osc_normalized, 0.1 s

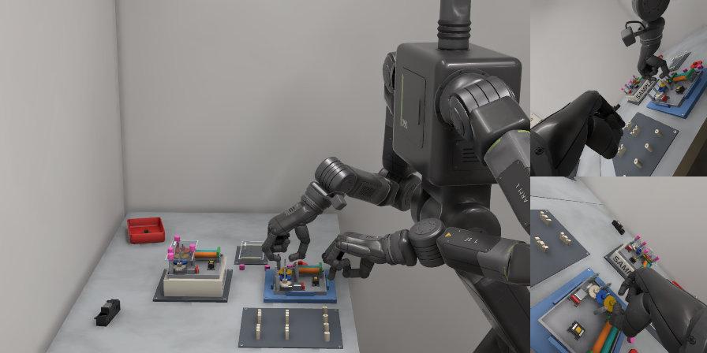R 310 -115 55, 7 -2 -100, 100 5 6, 7, tips 17 32 107, 18 63 108, 6 43 73, -10 41 64, -22 40 56. L 249 100 106, 52 -25 -82, -64 53 -56, 0, tips 21 -44 80, 17 -48 125, 6 -44 74, -10 -40 66, -22 -39 59. Base. Camera 614 1689 762, -14 -95 -27, -99 14 0

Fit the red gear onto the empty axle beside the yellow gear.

[-0.038, -0.081, 0.022, 0.006, 0.000, -0.014, 0.87, 0.000, 0.000, 0.000, 0.000, 0.000, 0.000, 0.000, 0.000, 0.000, 0.000, 0.000, 0.000, 0.000, 0.000, 0.007, 0.000, 0.000, 0.000, 0.000, 0.000, 0.000, 1.00, 0.000, 0.000, 0.000, 0.000, 0.000, 0.000, 0.000, 0.000, 0.000, 0.000, 0.000, 0.000, 0.000, 0.000, 0.000, 0.000, 0.000, 0.000]
